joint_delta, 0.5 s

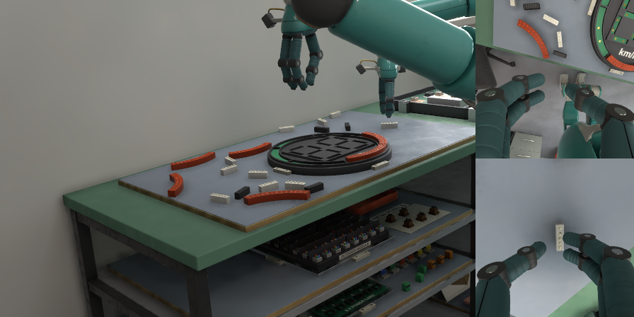R joints 127 82 -96 100 102 -80 101, 542 -302 69, 4 -3 -100, 52 -85 4, 20, tips 0 -19 145, 12 18 146, -12 18 146. L joints 153 83 -95 106 -58 100 -35, 450 236 251, 0 0 -100, 0 -100 0, 24, tips 0 21 145, 12 -20 146, -12 -20 146. Torso joints 354. Base. Camera -251 1291 463, 62 -74 -27, -78 -62 -9

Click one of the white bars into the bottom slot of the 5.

R490502498488492505501501t500499500i500500500m500500500 L500500500500500500500499t500500500i500500500m500500500
